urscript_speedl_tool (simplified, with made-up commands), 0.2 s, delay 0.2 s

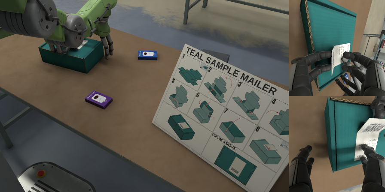R -223 645 1047, -28 95 12, -88 -31 37, 126, tips 19 -73 147, 18 72 147, -18 74 146, -18 -73 146. L -337 609 1024, 25 77 59, 30 -64 71, 25, tips 18 21 130, 18 -20 130, -18 -21 131, -18 20 131. Base. Camera 1494, 0 67 74, 100 0 0

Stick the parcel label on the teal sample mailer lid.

right: speedl(in_tool([-0.002, 0.002, -0.001, 0.00, 0.00, 0.00]), a=5)
right: rq_move(4)
right: set_thumb([0.000, 0.000, 0.000])
right: set_index([0.000, 0.005, 0.000])
right: set_middle([0.000, 0.000, 0.000])
right: set_ring([0.000, 0.000, 0.000])
left: speedl(in_tool([0.172, -0.045, -0.042, 0.51, -0.12, -0.03]), a=5)
left: rq_move(204)
left: set_thumb([0.000, 0.000, 0.000])
left: set_index([0.000, 0.000, 0.000])
left: set_middle([0.000, 0.000, 0.000])
left: set_ring([0.000, 0.000, 0.000])
set_base([0.000, 0.000, 0.00])
